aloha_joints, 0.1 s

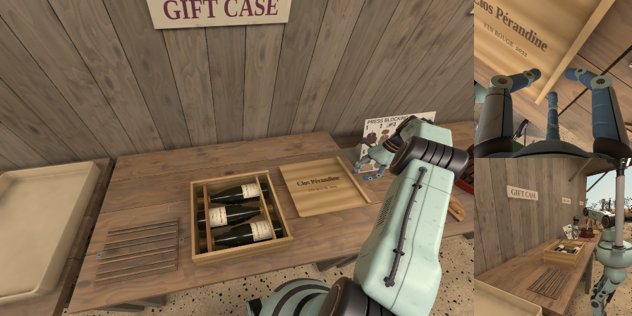R joints 49 69 42 16 82 36, 440 -445 894, -1 34 -94, -1 -94 -34, 46, tips 0 -31 146, 27 15 147, -27 15 147. Torso joints 313. Base. Camera 46 196 1563, 65 -12 -75, -18 -98 0
[0.863, 1.210, 0.733, 0.279, 1.434, 0.632, 0.32, 0.000, -0.031, 0.146, 0.027, 0.015, 0.147, -0.027, 0.015, 0.147, 0.313, 0.000, 0.000, 0.000]

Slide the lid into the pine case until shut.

[0.875, 1.299, 0.599, 0.291, 1.481, 0.633, 0.32, 0.000, -0.031, 0.146, 0.026, 0.015, 0.147, -0.027, 0.015, 0.147, 0.314, 0.000, 0.000, 0.000]
